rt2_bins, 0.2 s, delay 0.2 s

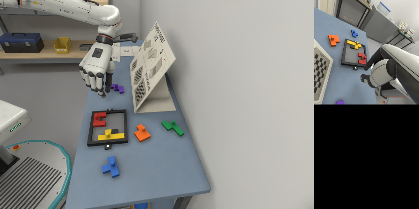R 497 342 880, 1 -3 -100, 9 -100 3, 5, tips 21 47 176, 22 86 178, 9 61 104, -14 57 94, -30 55 85. Base. Camera 887 -137 1352, -22 71 -67, 93 36 7

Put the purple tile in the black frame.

0 122 159 125 129 131 151 244 128 128 128 128 128 128 128 128 128 128 128 128 128 128 128 128 128 128
